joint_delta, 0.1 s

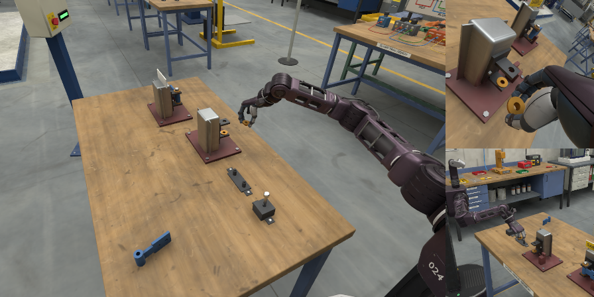R joints 102 98 -84 80 66 -74 46, 363 -649 139, 14 8 -99, 47 -88 -1, 24, tips 13 20 104, 20 56 105, 5 57 105, -9 34 50, -18 34 45. Torso joints 590. Base. Camera 637 127 681, -18 -75 -64, -98 21 3

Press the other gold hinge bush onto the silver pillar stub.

R489401503314493542480485t500506499i500497499m500497499r500500500l500500500 B500500500
